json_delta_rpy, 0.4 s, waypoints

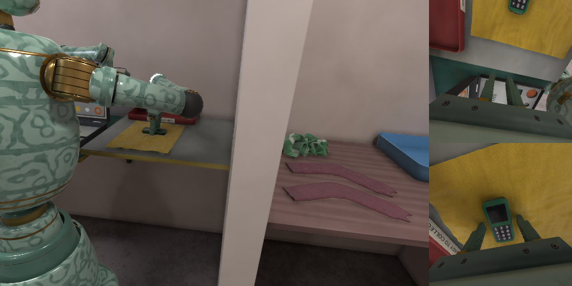R 483 -202 77, -3 15 -99, -97 -23 -1, 66. L 440 -3 174, 0 0 -100, -97 -24 0, 24. Base. Camera -387 -776 499, 86 28 -42, 34 -94 7

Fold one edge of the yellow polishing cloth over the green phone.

{"right": {"position": {"x": 5.8, "y": -4.3, "z": 14.0}, "rotation": {"roll": 0.0, "pitch": -0.1, "yaw": -0.2}}, "left": {"position": {"x": 14.5, "y": -10.7, "z": -10.0}, "rotation": {"roll": -0.1, "pitch": 0.1, "yaw": 0.8}}, "base": {"forward": 0.3, "left": 0.2, "turn_left": 0.0}}
